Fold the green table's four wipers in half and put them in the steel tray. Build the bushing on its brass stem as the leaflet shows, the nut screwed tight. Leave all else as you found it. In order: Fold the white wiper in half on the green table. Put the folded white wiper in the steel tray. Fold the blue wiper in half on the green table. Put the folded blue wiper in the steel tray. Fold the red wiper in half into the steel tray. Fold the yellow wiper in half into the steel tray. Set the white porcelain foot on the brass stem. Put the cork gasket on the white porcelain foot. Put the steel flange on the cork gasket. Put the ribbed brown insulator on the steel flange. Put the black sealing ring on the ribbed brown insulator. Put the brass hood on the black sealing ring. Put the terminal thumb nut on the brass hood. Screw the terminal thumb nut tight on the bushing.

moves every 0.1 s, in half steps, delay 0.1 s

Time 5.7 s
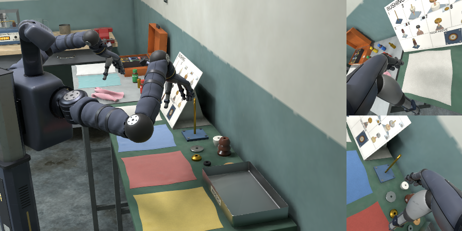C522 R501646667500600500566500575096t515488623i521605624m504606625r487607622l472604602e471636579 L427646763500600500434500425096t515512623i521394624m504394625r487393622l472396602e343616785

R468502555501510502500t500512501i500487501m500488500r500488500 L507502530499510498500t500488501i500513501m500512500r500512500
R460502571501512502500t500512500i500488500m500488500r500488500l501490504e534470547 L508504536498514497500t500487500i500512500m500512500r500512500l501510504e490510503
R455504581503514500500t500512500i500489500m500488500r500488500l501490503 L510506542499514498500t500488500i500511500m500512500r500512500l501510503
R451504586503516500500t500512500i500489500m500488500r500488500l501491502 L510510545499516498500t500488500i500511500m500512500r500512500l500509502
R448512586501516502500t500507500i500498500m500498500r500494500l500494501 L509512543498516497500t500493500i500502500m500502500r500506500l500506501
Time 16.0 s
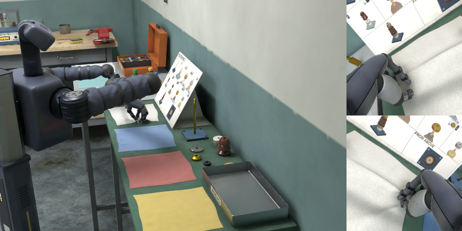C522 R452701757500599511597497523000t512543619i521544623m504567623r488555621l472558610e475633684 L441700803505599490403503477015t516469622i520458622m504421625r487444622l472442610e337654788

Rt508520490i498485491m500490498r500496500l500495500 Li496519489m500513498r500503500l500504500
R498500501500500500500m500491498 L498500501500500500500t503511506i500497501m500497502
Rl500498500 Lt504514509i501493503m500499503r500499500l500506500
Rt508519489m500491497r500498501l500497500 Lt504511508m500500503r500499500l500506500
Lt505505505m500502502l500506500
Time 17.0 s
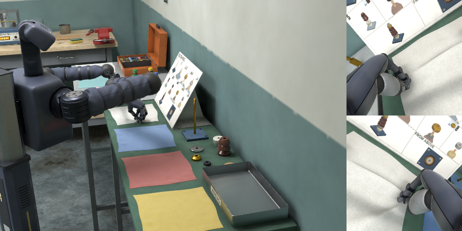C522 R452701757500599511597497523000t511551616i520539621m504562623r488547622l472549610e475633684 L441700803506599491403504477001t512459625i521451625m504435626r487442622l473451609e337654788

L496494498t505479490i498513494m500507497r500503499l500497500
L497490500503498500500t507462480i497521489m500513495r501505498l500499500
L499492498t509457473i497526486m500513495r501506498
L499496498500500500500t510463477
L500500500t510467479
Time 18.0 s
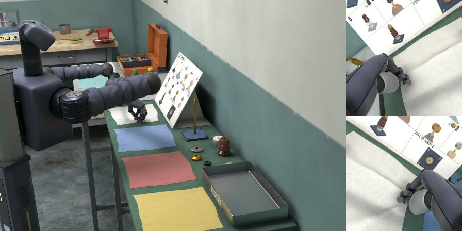C522 R452701757500599511597497523000t511551616i520539621m504562624r488547622l472549610e475633684 L441698803505600492403503476000t511445621i521456623m503439625r488450620l473450609e336653788

L499498496502500499500t505521503i501477504m500489500r499480503l497479503
L499498496504500499500t504537504i501462503m500484500r499470502l499471501
Lt503543504i501466503m500486501l502473498
L500500497500500500500t503533502i500478500m500486501
Li499492499r500494499
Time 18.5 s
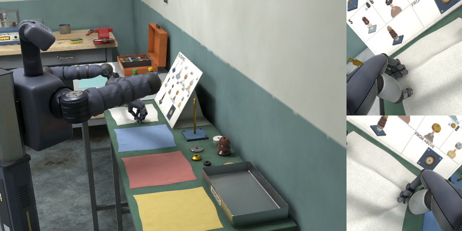C522 R452701757500599511597497523000t511551616i520539621m504562624r488547622l472549610e475633684 L441698801506600495403505476042t514480625i522423626m504424625r487421622l471419610e335653788

hold
Li500497500
hold
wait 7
L501504502
L501508502
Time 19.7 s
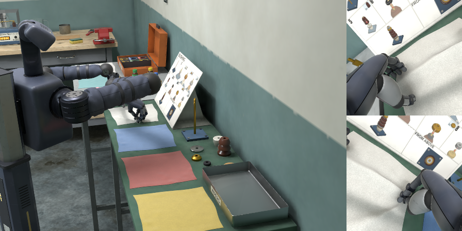C522 R452701757500599511597497523000t511551616i520539621m504562624r488547622l472549610e475633684 L441698801506600494403504476058t515490624i521417626m503417625r487417622l472415609e335653788

L500514500
L500516500
L500516500
L500518500
Lt500499501
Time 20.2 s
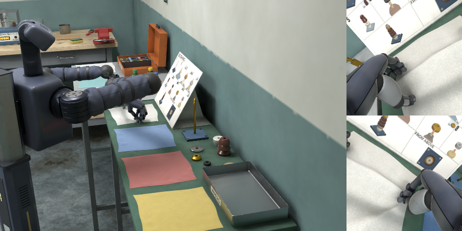C522 R452701757500599511597497523000t511551616i520539621m504562624r488547622l472549610e475633684 L441700801506600494403505476058t515490624i521417626m503417625r487417622l472415609e336654788

hold
Lt501498501
L497516502
hold
L497514502
Lt501498501
Lt501498500
hold
L498514501t501499500m501501500r500502500l501502500
Lt500494500i500504500m501503500r500506500l501506500
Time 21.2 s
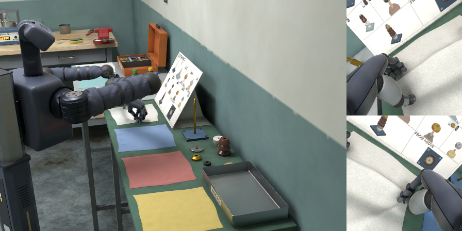C522 R452701757500599511597497523000t511551616i520539621m504562624r488547622l472549610e475633684 L441700801505600494403504476058t515489624i521417626m503417625r487417622l472415609e336654788

L498512501t501490499i500506499m500504499
Lt501492500i500504500r500505500l500504500
Lt501494500i500502500m500502500r500504500l500503500
Lt500495500i500501500m500502500l500503500
Lt500496500i500501500r500503500l500503500
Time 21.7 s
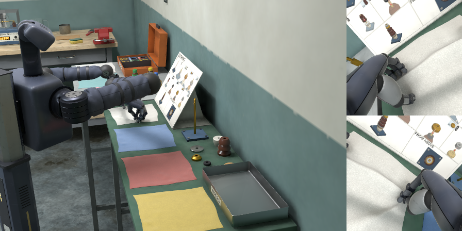C522 R452701757500599511597497523000t511551616i520539621m504562624r488547622l472549610e475633684 L441700801505600494403504476051t515488624i521422625m504421625r487425622l473422609e336654788

Lm500501500
L501512502t500496500
Lt500497500l500501500
hold
L501510502500500500500
Li500499500
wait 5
L500512503
hold
hold
Lt501487499i500505500m500503500
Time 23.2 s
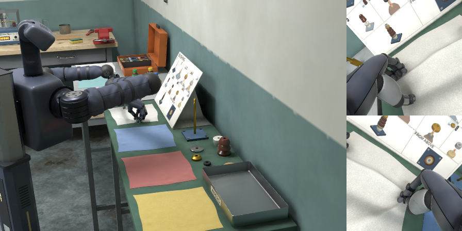C522 R452701757500599511597497523000t511551616i520538621m504562624r488547622l472549610e475633684 L441700801505600494403504476052t515489624i521422625m504422625r487426622l473425609e336654788

L501510502t502471495i499513498m500507499
Lt504456487i499521495m500511497r500501500
Lt504454483i499522494m500513497r500504500l500503500
Lt503470486i500518494m500513497r500508500l500508500
L498504501t501485494i500515496m500511499r500509500l500509500
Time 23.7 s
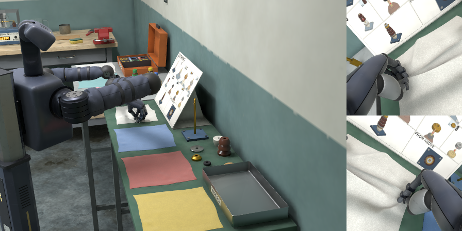C522 R452701757500599511597497523000t511551616i520538621m504562624r488546622l472549610e475633684 L441701802505600494403504476000t518450615i520438622m504435622r487429622l473426609e336654788

L497508502i500517495m500508499r500509500l500509500
Lt501488495i499519494m501507499r500507500l500507500
Li499520493m501507498r500506500l500507500
L497512502t500492497i499517494m500505499r500505500
Lt499497500i499515496m500503500r500505500l500504500
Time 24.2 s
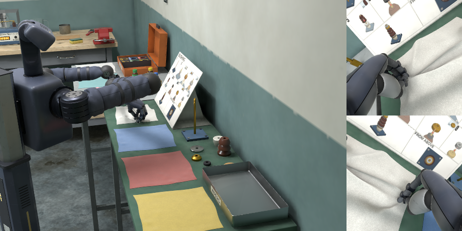C522 R452701757500599511597497523000t511551616i520538621m504562624r488547622l472549610e475633684 L442701801506600494403505476000t518447616i521439624m505444622r487440622l472439609e336654788

Lt498503503i499511497m500501501l500503500
Lt498507504i499509498m500500501r500503500
Lt498509505i500507498m500500501l500502500
L496514501t498511505i500506499m500499501r500502500l500502500
Lt498512505i500504499
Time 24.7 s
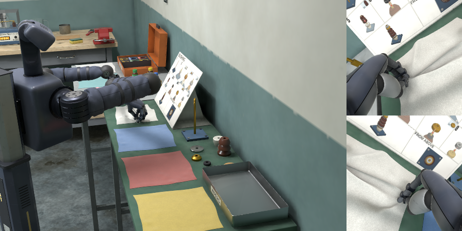C522 R452701757500599511597497523000t511551616i520538621m504562624r488547622l472549610e475633684 L442700801507600494403505476000t518449617i521440625m504444624r487445622l472443609e336654788

Lt498511505m500499501
Lt499508503
L498512501i500499501
Lt499507503
Lt500499500i500503499m500501500
L498510501t502485494i500511495m500505498r500501500l500501500
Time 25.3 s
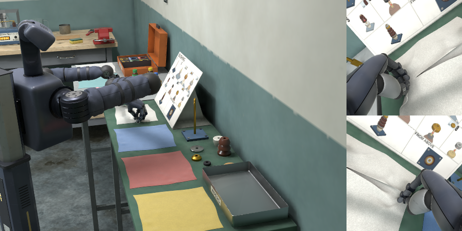C522 R452701757500599511597497523000t511551616i520538621m504562624r488547622l472549610e475633684 L441700802506600495403505476000t516457621i521443625m504444624r487446622l472444609e336654788

Lt504472484i499519491m500509496
Lt505470481i499519491m500510495
L497508500r500501500l500501500
L497508500t506473483i498519491m501508497r500502500l500501500
Li499520491m501508497l500502500
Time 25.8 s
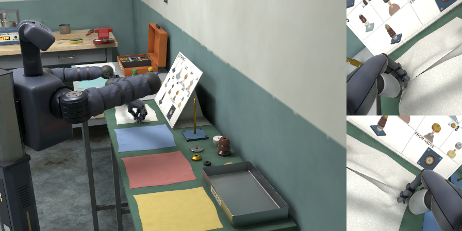C522 R452701757500599511597497523000t511551616i520538621m504562624r488547622l472549610e475633684 L441701801506600494403505476000t514451619i520446624m503447623r487448622l472446609e336654788

hold
Lt506475484i497520490m501508496r500502500l501502500
Lm501508496
R500500500 L500500500500500500500t501512506i498498501m500498502r500503500l500503500
Lt500509506i499501501m500501502r500503500l500503500
Li499502501
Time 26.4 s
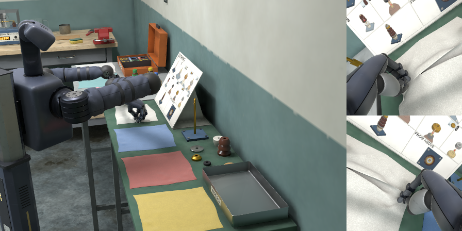C522 R452701757500599511597497523000t511551616i520538621m504562624r488547622l472549610e475633684 L441700802506600494403505476000t514449620i522446625m504449624r487451622l472449609e336654788

Li499505500m500503501
Lt500503503i499507499m500504501
Li499509498m500504500
R501500502 L498504501
R501496502 L498502501t502490495i498514495m501506497
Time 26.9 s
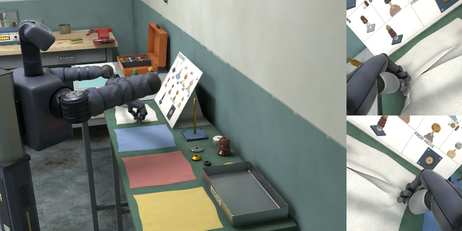C522 R452701757500599511597497523000t511551616i520538621m504562624r488547622l472549610e475633684 L442700802507600495403505476000t514451624i522445627m504451626r487453622l472451609e336654788

R500492500 L498498501t504472485i496524489m501511494
R500488500 L498492501t507461475i495531484m502515491
R500486500t508519489 L498486501
R500484500 L500482500
R500482500 L499482498t507465477i495527486m502514492
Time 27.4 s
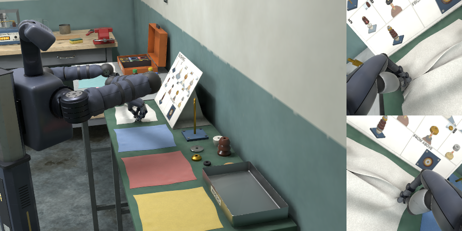C522 R452698757500599511597497523000t511551616i520538621m504562624r488547622l472549610e475632684 L441698802506600494403505476000t514446622i523449626m503452626r487453622l472451609e336653788

R500482500 L500484500
R500484500 L500484500
R500486500 L502484499
R500488500 L502486499t501511503i499501500m501497500r500496500l500496500
R500492500 L500490500
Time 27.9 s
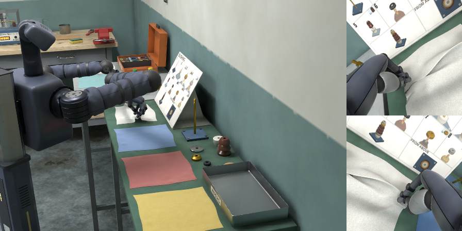C522 R452694757500599511597497523000t511551616i520538621m504562624r488547622l472549610e475630683 L441694802506600494403505476000t514446622i522449626m503452626r487453622l472451609e336651788

R500494500 Lt500510502i499501500m500497500
Lt499508501i499503499
Lt499504499i499505498m499499500
Lt499504500i500504499
Lt499504501i500502500m499498501
